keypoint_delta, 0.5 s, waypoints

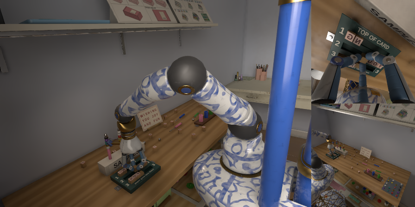R -134 501 673, 2 100 4, 66 -4 75, 14, tips 0 -13 145, 15 7 145, -14 7 145. Base. Camera 546, -3 32 95, 100 9 0

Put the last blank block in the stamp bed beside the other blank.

R501508501509499511491500490t500502499i490498495m510498495 B500500500
